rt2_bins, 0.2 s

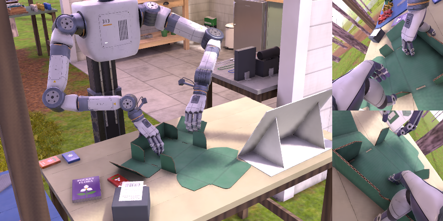R 473 -48 24, -11 -6 -99, 86 49 -13, 96, tips 15 -10 123, 21 104 125, 4 110 124, -12 107 122, -28 103 103. L 565 128 110, 6 3 -100, -50 87 0, 47, tips 15 -16 124, 21 -78 126, 4 -78 125, -12 -78 122, -27 -81 109. Base. Camera 1866 -770 880, -79 46 -40, 52 85 -5

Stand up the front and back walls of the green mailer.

0 128 128 128 128 128 128 1 129 128 128 128 128 128 128 126 129 128 128 128 128 128 128 132 138 112 131 125 121 129 128 128 128 128 128 128 128 128 128 128 128 128 128 128 128 128 128 128
